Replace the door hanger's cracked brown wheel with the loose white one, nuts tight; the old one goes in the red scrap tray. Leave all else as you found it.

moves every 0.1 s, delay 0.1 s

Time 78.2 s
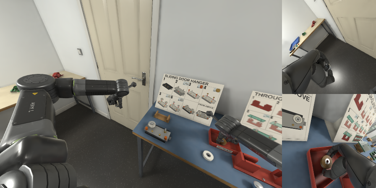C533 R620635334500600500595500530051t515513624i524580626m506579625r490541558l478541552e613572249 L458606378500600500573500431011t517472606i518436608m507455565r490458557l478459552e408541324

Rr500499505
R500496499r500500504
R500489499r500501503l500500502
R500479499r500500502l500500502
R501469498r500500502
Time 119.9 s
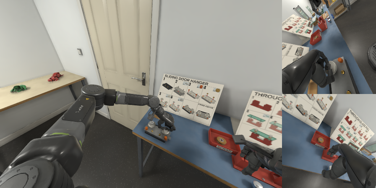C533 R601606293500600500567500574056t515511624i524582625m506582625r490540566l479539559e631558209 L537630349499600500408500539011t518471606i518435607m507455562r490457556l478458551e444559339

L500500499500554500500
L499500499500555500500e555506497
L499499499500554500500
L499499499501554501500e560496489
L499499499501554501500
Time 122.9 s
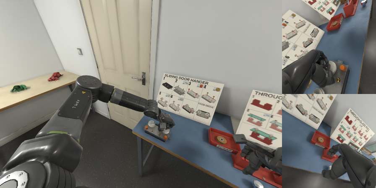C533 R601606293500600500567500574056t515511624i524582625m506582625r490540566l479539559e631558209 L537630349499600499410499457015t517475607i517431608m506457574r490460566l479461560e442553339

L499500501501453499500
L500499500501448500500e530515502
L500499500500443500500
L500499499500442500500e547511500
L499499499500441500500
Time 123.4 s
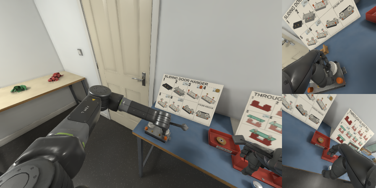C533 R601607293500600500567500574056t515511624i524582625m506582625r490540566l479539559e631558209 L537631349501600499470499405016t517475607i517431608m506457574r490460566l479461560e451560340

L499499499500441501500
L499499498500442502500e550511490
L498500497499442502500e550494489
L498499498500442501500t501499499e548481488
L499499499500441501500e541489487
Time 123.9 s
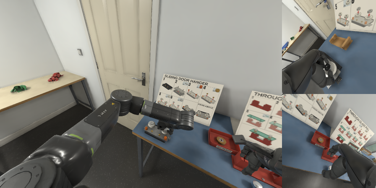C533 R601607293500600500567500574056t515511624i524582625m506582625r490540566l479539559e631558209 L537631348501600500567499426016t517475607i517432608m506457574r490460566l479461560e475565337

L500498499500454500500e527498490
L499499498499477500500
hold
hold
L499499500500500500500
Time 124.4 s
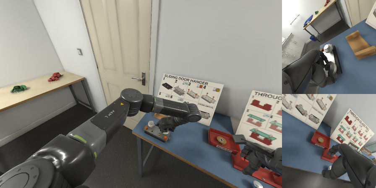C533 R601606292500600500567500574056t515511624i524582625m506582625r490540566l479539559e631558209 L537630348500600500595500469015t517474606i517431608m506457574r490460566l479461560e487561333

L499499500
hold
L498499500500501500500t500496501i500506500
hold
L499499500500503500500t500496500
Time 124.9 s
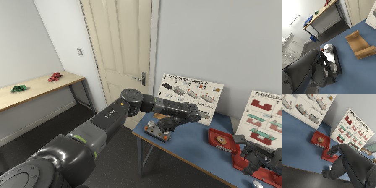C533 R601606292500600500567500574056t515511624i524582625m506582625r490540566l479539559e630558209 L537630348500600500595500469012t517473607i517434609m506457574r490460566l479461560e487561333

L499499499500505500500t500500499i501502498
L499500500500517500500t500497498i501505497m500500498r500500499l500500498
L499500500500535499500t500494497i501507496m501500497r500500497e485487507
L499499500500548499500t500493497i501508496l501500497
L498498500500552500500t500493498i501508497m500500497r500500497
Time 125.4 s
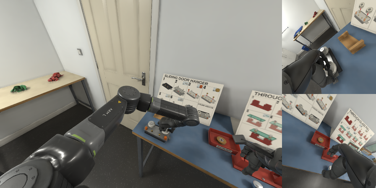C533 R601606292500600500567500574056t515511624i524582625m506582625r490540566l479539559e630558209 L537630348500600500578500438011t518472606i518435608m506457572r490460564l479461558e484559334

L498498500500553500500m500500497r500500497l501499497e467481510
L498498500500553500500m500500497
L498498500500553500500t500493497m500500497r500500497l500500498
L498499500500553500500m500500497r500499497l500500498e456488506
L499499500500553500500
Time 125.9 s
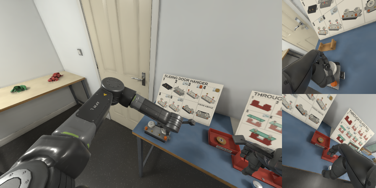C533 R601607292500600500567500574056t515511624i524582625m506582625r490540566l479539559e631558209 L537631348500600500494500400010t518471606i518436608m506457568r490460560l479460555e466551339

L499499501500553500500i501508497m500500497r500499497l500499498e459489501
L499499501500553499500
Re500501500 L498499500499550499500e474485497
L498499500499544500500m500499498r500499499l500499499
L499499500500533500500
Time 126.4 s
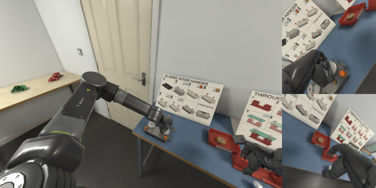C533 R601607293500600500567500574056t515511624i524582625m506582625r490540566l479539559e631558209 L537631348499600500416499445010t519471606i517435608m506457564r490459557l479459552e448545339

L499499500500522499500
L499499500499518499500
L499499501499517500500e509488498
L499499501500516500500
L499499501500518500500m500499500r499499499l500500499e486526504
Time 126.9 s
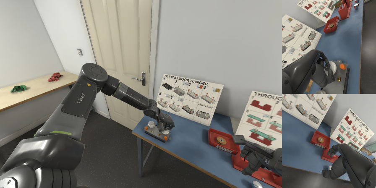C533 R601607293500600500567500574056t515511624i524582625m506582625r490540566l479539559e631558209 L537630349500600500402500482010t519471606i518436608m506456563r490458556l478458551e450536338

L500499501500523500500e480546505
L499499501500527500500e481552503
L499499501500528500500t498493497e492546501
L499499501500533500500e505541500
L500499500500543500500
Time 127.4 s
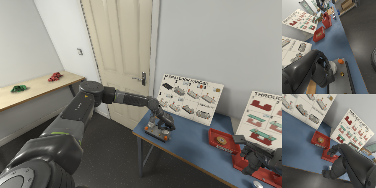C533 R601606293500600500567500574056t515511624i524582625m506582625r490540566l479539559e631558209 L537630349500600500403500525011t519471606i518436608m506455563r490457556l478458551e444555340

L500500500500551500500
L500500500500554500500
L500500499500555501500
L500499499500554501500e558501492
L500499499500554501500e562495489
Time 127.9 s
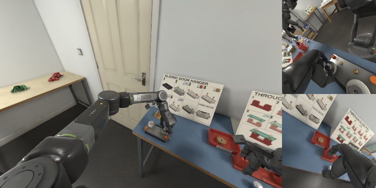C533 R601606293500600500567500574056t515511624i524582625m506582625r490540566l479539559e631558209 L537630349501600500459500591011t519471606i518436608m506455563r490457556l478458551e461567339

L500499499501555501500
L500499499501545501500
L500499498500525501500
hold
hold
